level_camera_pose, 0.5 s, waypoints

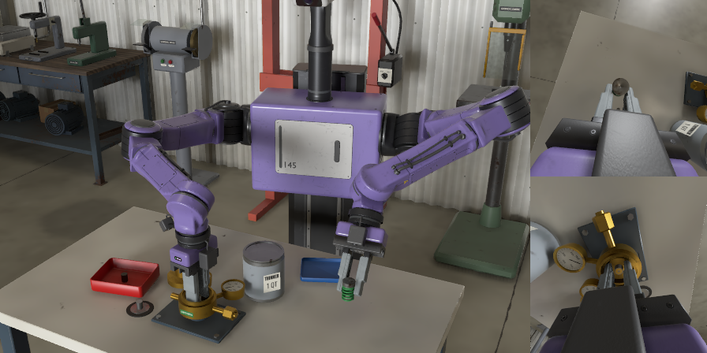R -153 734 1099, 0 100 0, -57 0 -82, 20. L 153 683 1035, -27 76 -59, -91 0 41, 23. Base. Camera 1607, -1 39 92, 100 2 0
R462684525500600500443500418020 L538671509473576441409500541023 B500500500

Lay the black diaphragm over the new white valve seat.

R446676529500600500443500418029 L538671509473576441409500541000
